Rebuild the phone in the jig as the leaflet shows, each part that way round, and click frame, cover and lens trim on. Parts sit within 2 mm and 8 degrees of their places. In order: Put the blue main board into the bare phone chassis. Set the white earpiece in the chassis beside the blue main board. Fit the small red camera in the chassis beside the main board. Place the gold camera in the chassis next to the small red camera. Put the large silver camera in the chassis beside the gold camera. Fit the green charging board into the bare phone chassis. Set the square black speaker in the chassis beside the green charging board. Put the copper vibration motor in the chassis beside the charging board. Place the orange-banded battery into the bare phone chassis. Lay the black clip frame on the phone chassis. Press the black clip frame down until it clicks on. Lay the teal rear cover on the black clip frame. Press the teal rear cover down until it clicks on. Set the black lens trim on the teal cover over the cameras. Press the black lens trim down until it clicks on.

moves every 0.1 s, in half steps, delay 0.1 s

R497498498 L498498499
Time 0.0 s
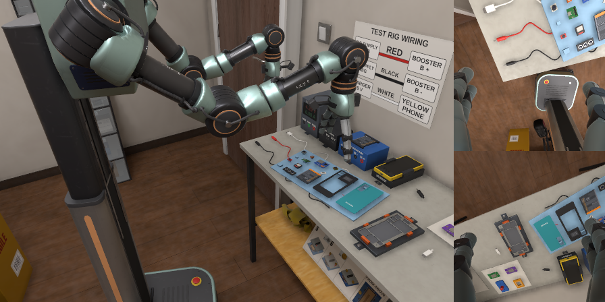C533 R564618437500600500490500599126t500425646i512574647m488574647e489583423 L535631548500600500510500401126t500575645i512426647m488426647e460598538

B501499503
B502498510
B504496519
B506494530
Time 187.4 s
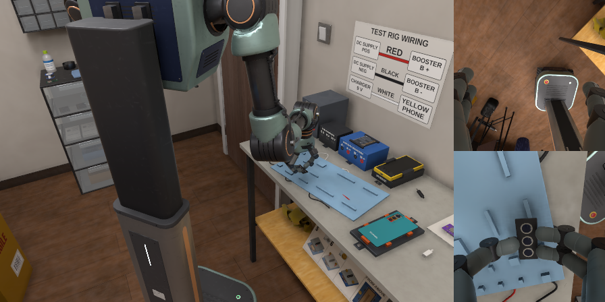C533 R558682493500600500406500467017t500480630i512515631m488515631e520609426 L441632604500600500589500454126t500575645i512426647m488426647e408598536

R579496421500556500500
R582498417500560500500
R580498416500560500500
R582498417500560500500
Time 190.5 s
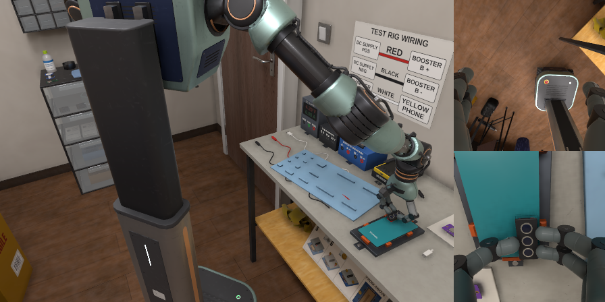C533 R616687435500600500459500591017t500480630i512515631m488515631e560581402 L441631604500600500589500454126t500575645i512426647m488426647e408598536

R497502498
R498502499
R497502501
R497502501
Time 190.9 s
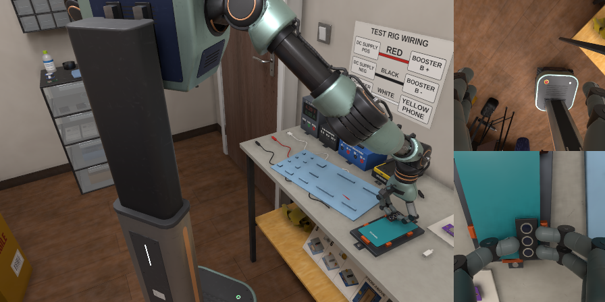C533 R616687435500600500459500591017t500480630i512515631m488515631e559582403 L441631604500600500589500454126t500575645i512426647m488426647e408598536

hold
hold
hold
Rt500502499i500498499m500498500
Rt500499500i500499500m500499500
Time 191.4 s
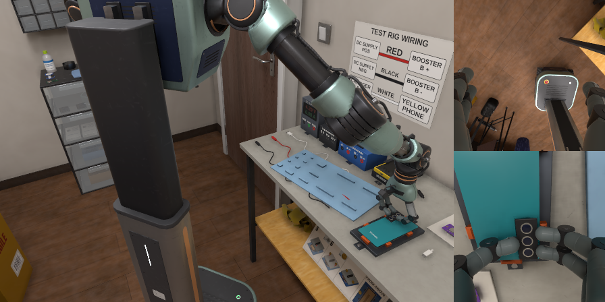C533 R616688435500600500459500591017t500480630i512515631m488515631e559583403 L441631604500600500589500454126t500575645i512426647m488426647e408598536

Rt500498500i500502500m500502500
Rt500497500i500503500m500503500
Ri500506500m500506500
Rt500499500m500504500
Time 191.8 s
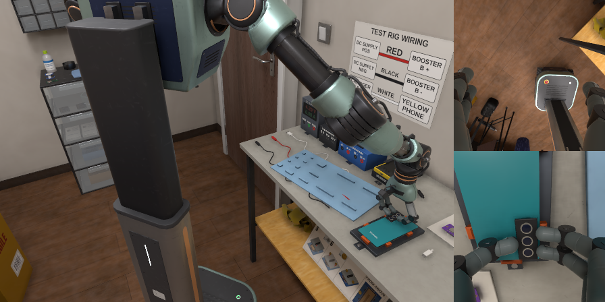C533 R616688435500600500459500591020t500479630i512516631m488516631e559583403 L441631604500600500589500454126t500575645i512426647m488426647e408598536

Rt500501500i500503500
hold
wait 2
R498496499
R498492499
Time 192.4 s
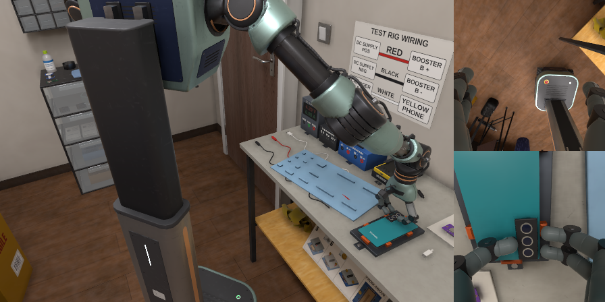C533 R616688435500600500459500591024t500479630i512520631m488520631e559583403 L441631604500600500589500454126t500575645i512426647m488426647e408598536

R498488499
R497484498
R497484498
R498484499
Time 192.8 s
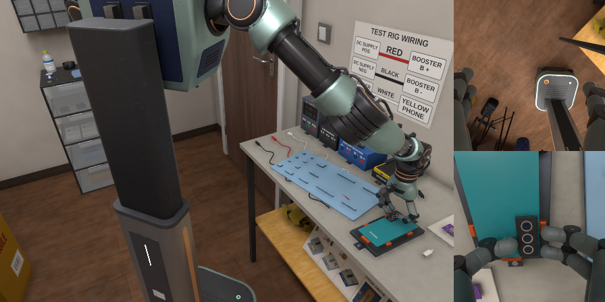C533 R616686435500600500459500591024t500479630i512520631m488520631e560581402 L441631604500600500589500454126t500575645i512426647m488426647e408598536

R498488499
R497492501
hold
hold
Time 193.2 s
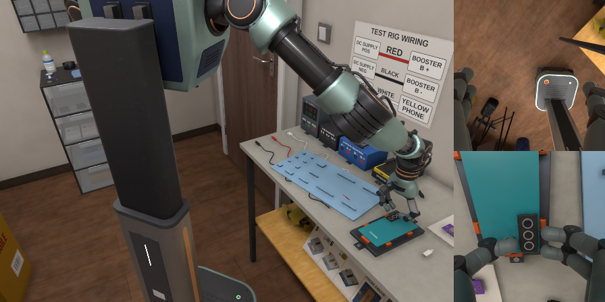C533 R616684435500600500459500591024t500479630i512520631m488520631e560579401 L441631604500600500589500454126t500575645i512426647m488426647e408598536

hold
Rt500506500i500494500m500495500
hold
Ri500494500m500495500
R499498497t500503500i500495500m500495500
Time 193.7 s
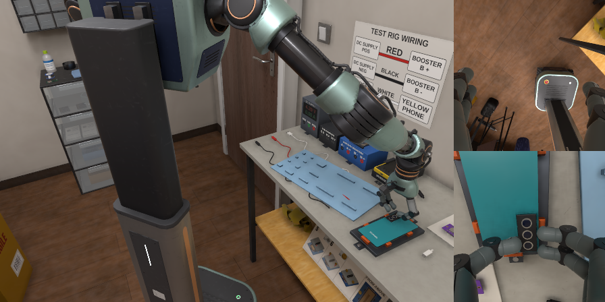C533 R616684435500600500459500591015t500484630i512516631m488516631e560579401 L441631604500600500589500454126t500575645i512426647m488426647e408598536

Rt500503500
Rt500499499i500499499m500499499
R496496499t500503497i500496498m500496498
Rt500502500i500499500m500499500
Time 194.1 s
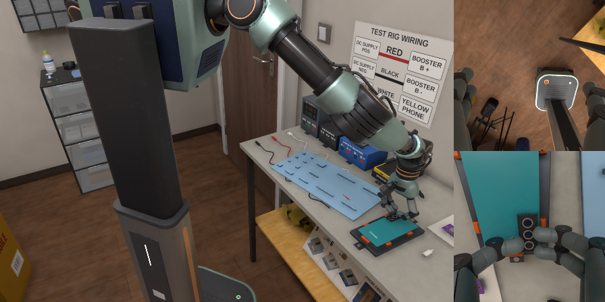C533 R616684435500600500459500591009t500485629i512512631m488512630e561580401 L441631604500600500589500454126t500575645i512426647m488426647e408598536

R498498499t500503499i500497499m500497499
R499502497t500500501i500501501m500501501
R499506497
R498508499
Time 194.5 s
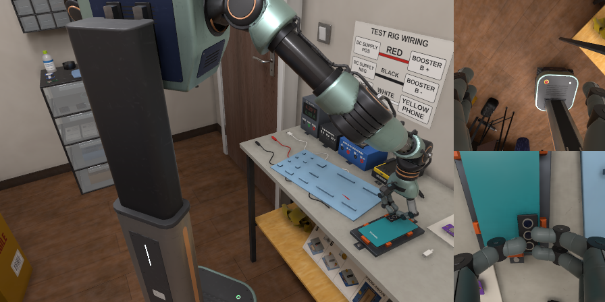C533 R616685434500600500459500591005t500488629i512510630m488510630e560580401 L441631604500600500589500454126t500575645i512426647m488426647e408598536

R498508499i500501500
R498506499
R498506499
R497508498
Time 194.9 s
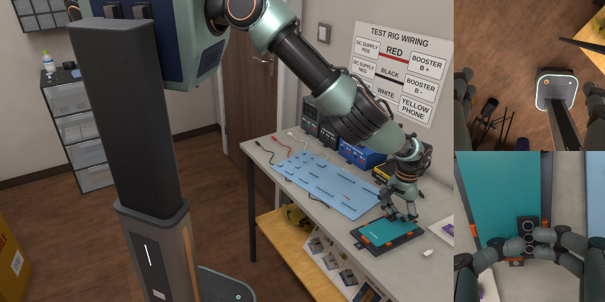C533 R616687434500600500459500591007t500487629i512511631m488511631e560581402 L441631604500600500589500454126t500575645i512426647m488426647e408598536

R497512498
R498514499
R498516499500502500500
R498520499
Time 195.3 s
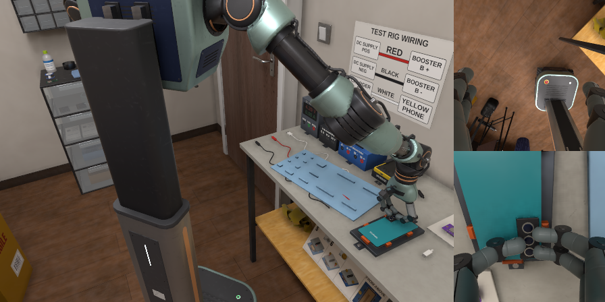C533 R616688434500600500459500591007t500487628i512511630m488511630e559583404 L441631604500600500589500454126t500575645i512426647m488426647e408597536

R497520498
hold
Rt500503500i500499500m500499500
Rt500506498i500497499m500496499
R498518496t500508497i500495498m500494498
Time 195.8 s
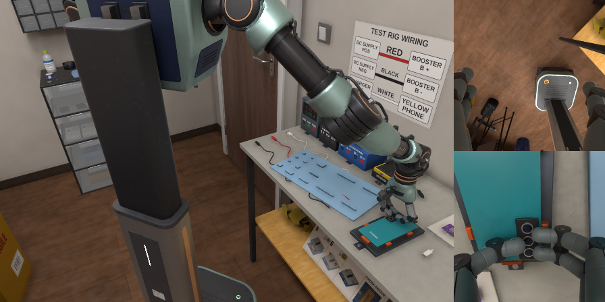C533 R616689435500600500459500591006t500487628i512511629m488511629e559584405 L440632604500600500589500454126t500575645i512426647m488426647e408597536

R499512494t500505499i500496500m500496500
R501502491500500500500t500498502i500502502m500501502
R502492489t500491504i500507504m500507504
R501484491t500490504i500508504m500508504
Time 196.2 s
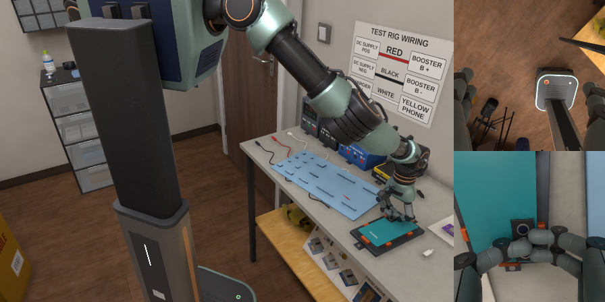C533 R616689435500600500459500591000t500494625i512507627m488507627e559584405 L441632604500600500589500454126t500575645i512426647m488426647e408598536

R499478497t500492503i500507503m500507503
R498476499t500497501i500503501
R496480499m500501500
R496486499
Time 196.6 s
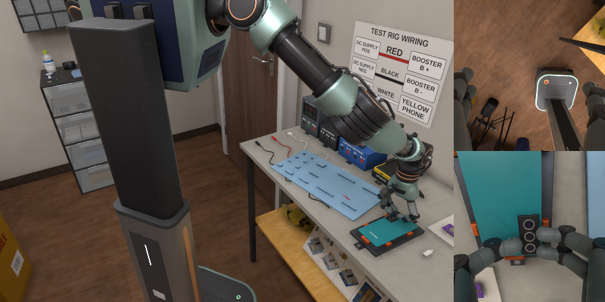C533 R616686434500600500459500591015t500484629i512516631m488515631e560581401 L441631604500600500589500454126t500575645i512426647m488426647e408598536

hold
hold
R498498499
hold
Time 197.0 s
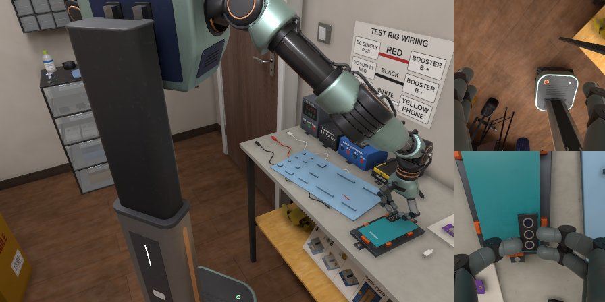C533 R616684434500600500459500591015t500484629i512516631m488515631e561579400 L441631604500600500589500454126t500575645i512426647m488426647e408598536

hold
R498478499t500492500i500508500m500508500
R498458499t500484501i500517500m500517500
R499444497t500481507i500521509m500520508
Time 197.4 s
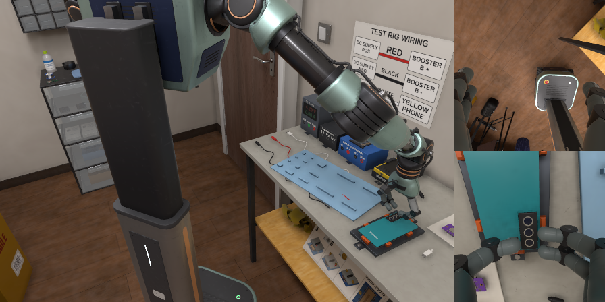C533 R616682434500600500459500591023t500479629i512520631m488519631e561578400 L441631604500600500589500454126t500575645i512426647m488426647e408598536

R497440498t500484509
R498440499m500509506
R498442499
R498452499
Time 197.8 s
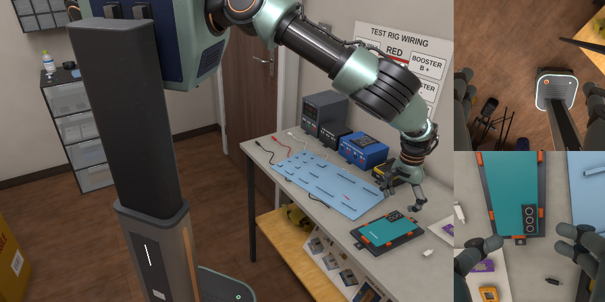C533 R616670434500600500459500591060t500461638i512538639m488537639e567564394 L441631604500600500589500454126t500575645i512426647m488426647e408598536

R496464499
R496476499
R496486499
hold
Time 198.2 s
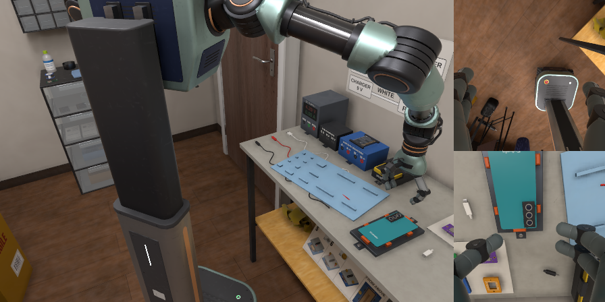C533 R616664434500600500459500591061t500460639i512538640m488538639e573551395 L441631604500600500589500454126t500575645i512426647m488426647e408597536

hold
hold
hold
hold
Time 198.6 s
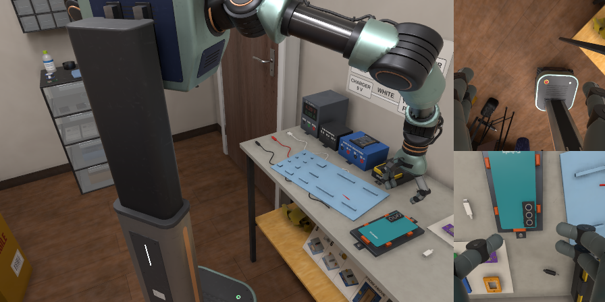C533 R616664434500600500459500591061t500460639i512538640m488538639e574550395 L441631604500600500589500454126t500575645i512426647m488426647e408598536

hold
hold
hold
hold
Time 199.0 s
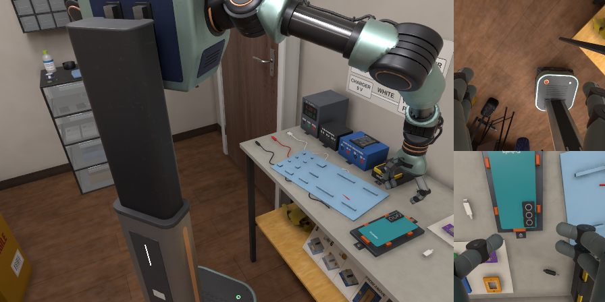C533 R616664434500600500459500591061t500460639i512538640m488538639e574550395 L441631604500600500589500454126t500575645i512426647m488426647e408598536

done
